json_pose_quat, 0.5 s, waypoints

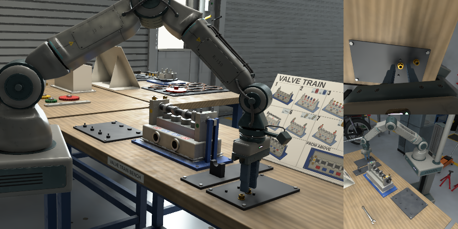R 594 -234 850, 0 0 -100, -86 -51 0, 29. Base. Camera 49 -1123 1244, 34 92 -21, 94 -34 4
{"arm": {"position": [0.594, -0.234, 0.850], "rotation": [0.001, -0.869, 0.495, -0.001], "gripper": 0.029}, "base": [0.000, 0.000, 0.000]}

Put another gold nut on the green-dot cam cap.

{"arm": {"position": [0.595, -0.234, 0.845], "rotation": [0.001, -0.869, 0.494, -0.002], "gripper": 0.000}}
